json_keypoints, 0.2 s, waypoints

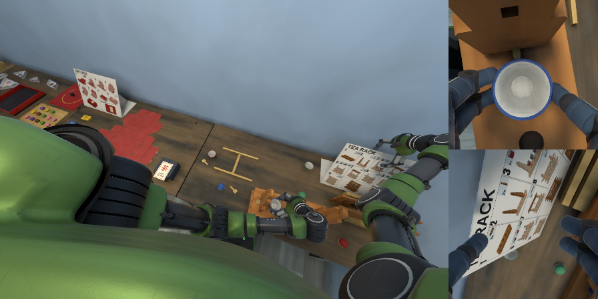R 682 -592 1070, 8 -4 -100, -92 -38 -6, 73, tips 0 -46 146, 12 45 146, -12 45 146. L 317 -174 945, 7 43 -90, 98 -19 -2, 47, tips 0 32 145, 12 -32 147, -12 -31 146. Base. Camera 98 18 1720, 48 17 -86, 33 -94 0
{"right": {"points": [672.0, -587.0, 1189.4, 724.7, -574.5, 1072.6, 638.5, -609.8, 1067.1], "thumb": [0.0, -45.6, 145.8], "index": [11.5, 45.0, 146.3], "middle": [-11.5, 44.6, 146.5]}, "left": {"points": [308.6, -226.4, 1053.0, 349.6, -180.9, 944.5, 284.1, -168.1, 945.7], "thumb": [0.0, 32.2, 145.3], "index": [11.5, -32.5, 146.7], "middle": [-11.5, -30.9, 146.4]}, "base": [0.0, 0.0, 0.000]}

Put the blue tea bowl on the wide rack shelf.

{"right": {"points": [671.7, -586.9, 1189.5, 724.7, -574.2, 1072.7, 637.9, -609.7, 1067.3], "thumb": [0.0, -45.7, 145.6], "index": [11.5, 45.3, 146.3], "middle": [-11.5, 45.3, 146.4]}, "left": {"points": [307.6, -224.8, 1040.8, 341.4, -178.0, 932.4, 290.2, -168.0, 933.3], "thumb": [0.0, 23.2, 143.6], "index": [11.5, -25.2, 145.6], "middle": [-11.5, -24.0, 144.9]}, "base": [0.1, 0.1, 0.000]}
